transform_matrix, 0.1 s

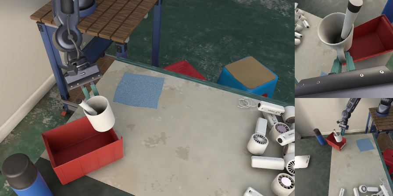R 796 417 200, 31 51 -80, 69 -70 -18, 14. Camera 1287 796 873, -63 -25 -73, -38 93 1
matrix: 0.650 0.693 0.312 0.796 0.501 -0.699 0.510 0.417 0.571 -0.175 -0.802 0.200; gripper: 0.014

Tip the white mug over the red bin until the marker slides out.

matrix: 0.770 0.590 0.242 0.788 0.375 -0.725 0.578 0.424 0.516 -0.355 -0.779 0.210; gripper: 0.000
